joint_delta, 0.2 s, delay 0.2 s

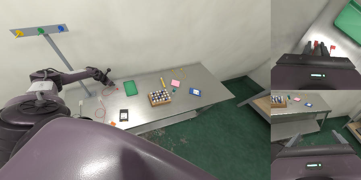R joints -7 110 -95 100 74 18 -104, 262 -539 983, 83 23 -50, 39 -89 23, 110. L joints 44 61 -76 59 -30 7 -113, 548 485 785, 45 -13 -88, -29 -96 0, 32. Torso joints 812. Base. Head 26 55. Camera 118 31 1512, 51 25 -82, 44 -90 0

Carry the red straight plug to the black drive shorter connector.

L496489497482507506496500 B500500500
